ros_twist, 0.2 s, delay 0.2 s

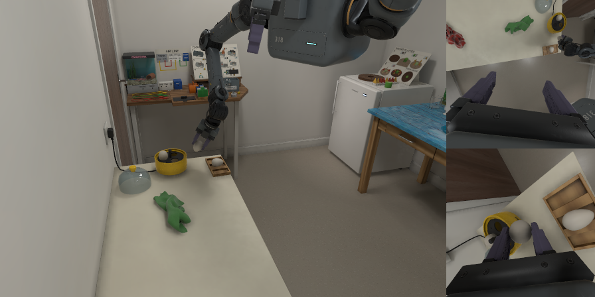R 202 -429 121, 23 -46 -86, -59 64 -49, 42. L 320 41 643, 1 -23 -97, -68 -71 16, 94. Base. Camera 927 675 760, -55 -70 -45, -78 62 -1

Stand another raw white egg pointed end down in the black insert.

right_twist: {linear: {x: 0.108, y: -0.024, z: 0.020}, angular: {x: -0.60, y: 0.65, z: 0.83}}
right_gripper: {position: 0.040}
left_twist: {linear: {x: 0.000, y: 0.000, z: 0.000}, angular: {x: 0.00, y: 0.00, z: 0.00}}
left_gripper: {position: 0.094}
cmd_vel: {linear: {x: 0.000, y: 0.000}, angular: {z: 0.00}}
